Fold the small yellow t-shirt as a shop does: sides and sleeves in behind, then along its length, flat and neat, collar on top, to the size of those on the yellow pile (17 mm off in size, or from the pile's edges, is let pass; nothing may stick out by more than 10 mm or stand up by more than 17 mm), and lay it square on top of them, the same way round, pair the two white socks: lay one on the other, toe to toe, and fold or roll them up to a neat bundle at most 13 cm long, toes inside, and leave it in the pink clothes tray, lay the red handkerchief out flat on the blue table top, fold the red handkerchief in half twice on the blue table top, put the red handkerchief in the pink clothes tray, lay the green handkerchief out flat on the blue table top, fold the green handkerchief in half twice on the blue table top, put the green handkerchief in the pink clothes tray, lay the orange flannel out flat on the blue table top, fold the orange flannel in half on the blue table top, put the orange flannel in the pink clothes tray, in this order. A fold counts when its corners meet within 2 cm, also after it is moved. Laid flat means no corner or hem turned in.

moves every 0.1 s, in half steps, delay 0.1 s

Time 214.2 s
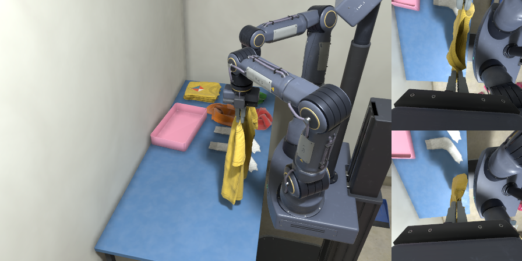C538 R546680519498600494596501473003e615620563 L537680484503600509596500473004e575621410

R544528458 L544528458500500500500
R541534461 L541532461
R534538467 L536538468
R522540480 L522542480
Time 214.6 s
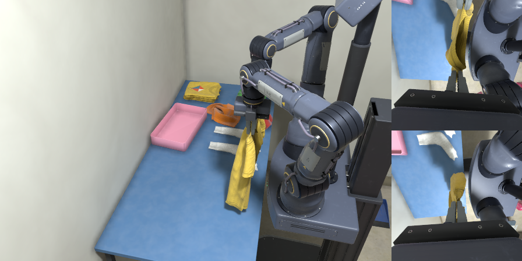C538 R555687510497600494596501473003e616621563 L545687476502600509596500473004e579626400

R504544493 L504544493
R484548503 L484548503
R470550509 L470550509
R463548511 L463548511
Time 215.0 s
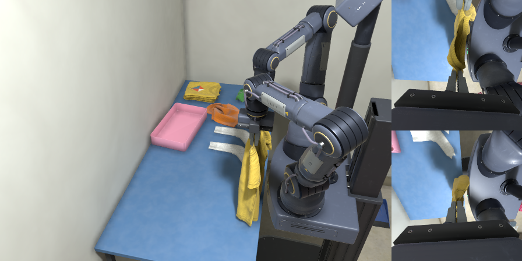C538 R554697509498600494596500473003e612620562 L545697474503600509596500473004e578624402

R460542512 L461542510
R460538512 L458538511
R458536513 L456534512
R455532514 L456532512
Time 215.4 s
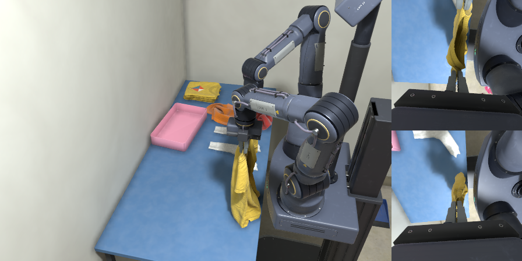C538 R544707512498600493596500473003e604619558 L534707477503600509596499473004e575621412

R453530514 L453530514
R451530513 L451530513
R451532513 L451530513
R451530513 L453530514
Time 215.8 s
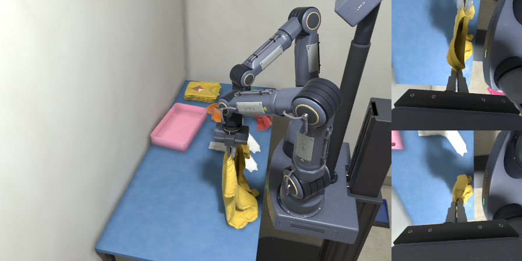C538 R535713514498600493596500473003e594620556 L525713480503600509596499473004e569618424

R453532514 L453532514e470498557
R456532512 L454534512e469500555
R460530512 L460530512501500503500e470504545
R475518506 L477518507
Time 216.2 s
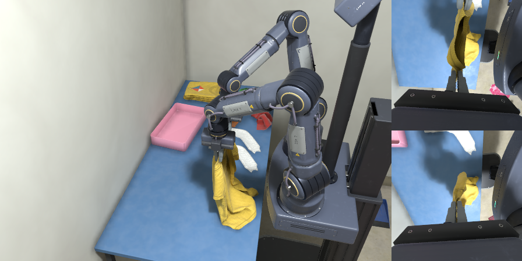C538 R524720517498600493596500473003e584622553 L515721483503600509596500473004e562619436

R493506502
hold
hold
hold
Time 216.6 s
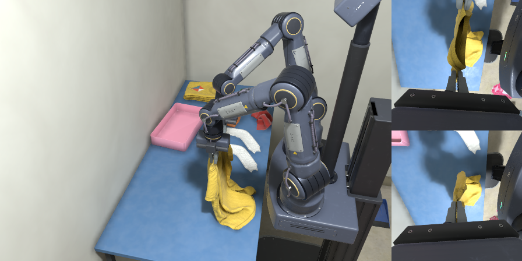C538 R522722518498600493596501473003e583622553 L513722483502600509596501473004e561619436

hold
L502500501
L501500503
hold
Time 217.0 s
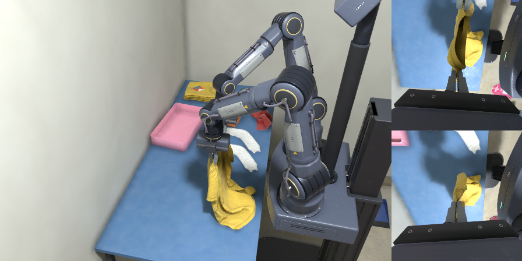C538 R522722518498600493596500473003e583622553 L513722483502600509596501473004e561619437

L502498501
hold
hold
R484514505 L484514505
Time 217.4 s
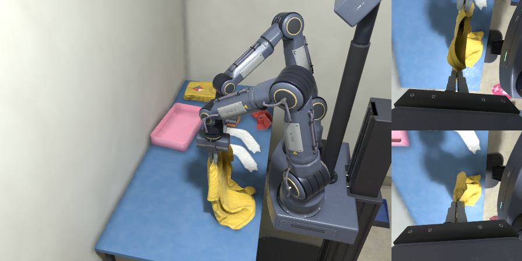C538 R522722518498600493596500473003e583622553 L512722484502600509596501473004e561619437

R463528511501500503500 L465528509499500502500
R453538514 L454538512
R456536512 L456536512501500503500
R458536511499500502500 L456536512
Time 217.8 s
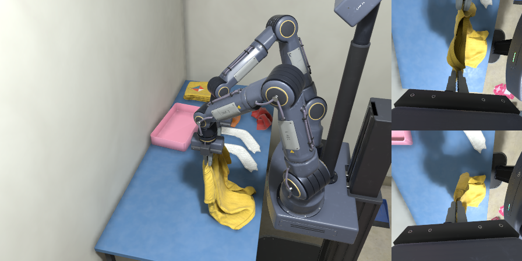C538 R514728520497600494596501473003e573626552 L505728486501600509596501473004e553622445

R458534511501500504500 L456534512501500503500
R456536512 L456536511501500503500
R456536512 L458536511
R458536513 L458536511501498503500
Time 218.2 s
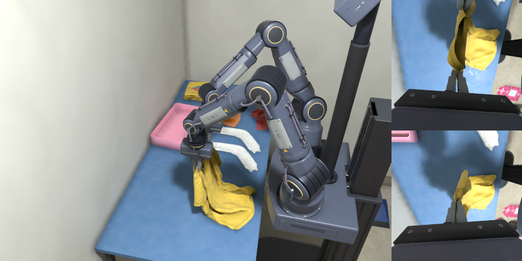C538 R504737523495600494596503473003e564631550 L494737489500600509596502473004e543627451

R458536513501500503500 L458536513
R458536511 L458536511501500504500
R458538511501500504500 L456538511
R458538511 L458536511
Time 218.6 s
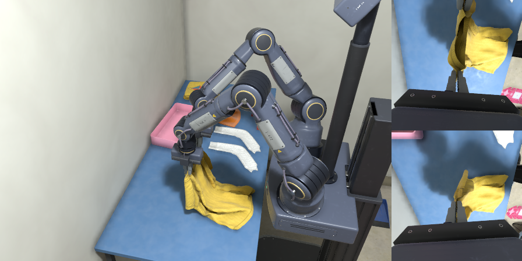C538 R495744526495600495596504473003e555637549 L486744491498600510596504473004e535633457

R458536511 L458536513501500503500
R456538511 L458538511
R458536511501500503500 L458538511e464540524
R460538512 L458538511501500503500
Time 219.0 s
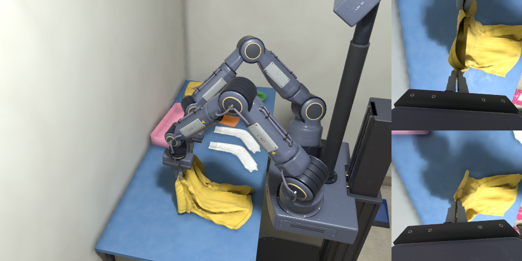C538 R486753528493600495596505473003e547645549 L476753494497599510596505473004e527641461

R460538512501500504500 L458538511
R458538511 L460538512501500503500
R458538511 L460538512
R460540512 L460538512501500504500
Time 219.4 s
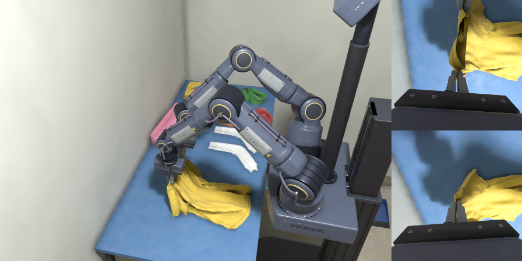C538 R477761531492600495596507473003e540654549 L467761496496599511596506473004e520650465

R460540512501500503500 L459540509
R460538512501500504500 L461538510
R461538510 L461538510501498503500
R461540510 L460540512
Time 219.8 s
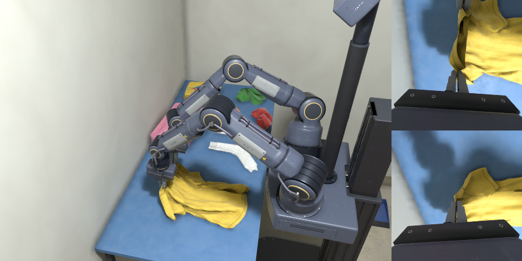C538 R468770533490599495596508473003e534665548 L458770499495599511596508473004e514661467

R460540512501500503500 L460540512501500503500
R460540512 L460540512
R461540510501500503500 L461540510
R461540510 L461540510501500503500
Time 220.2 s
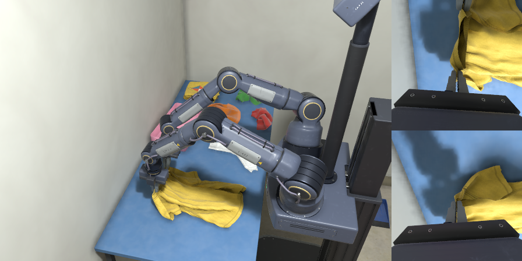C538 R458780536489599496596509473003e529678547 L448780502494599511596509473004e508674469

R463540511 L463540511
R465538509 L465538509
R468534508 L468534508
R475526506 L475526506
